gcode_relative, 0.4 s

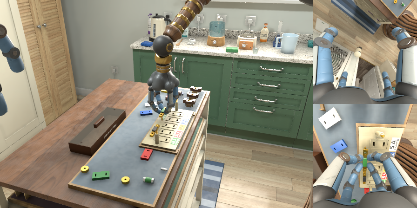R 591 -227 79, 0 0 -100, -83 56 0, 21, tips 0 -20 179, 22 0 178, 1 21 178, -21 0 178. L 522 552 510, 0 0 -100, 0 -100 0, 195, tips 0 110 179, 110 0 179, 0 -110 179, -110 0 179. Base. Camera 92 719 664, 44 -77 -46, -87 -48 -2

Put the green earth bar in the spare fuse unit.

T1 G91 G1 X0.2 Y-8.0 Z-3.5 A0.0 B0.0 C0.0 S6.1
T1 M100 (index) 0.0 0.5 1.0
T1 M100 (middle) -1.7 0.5 -0.1
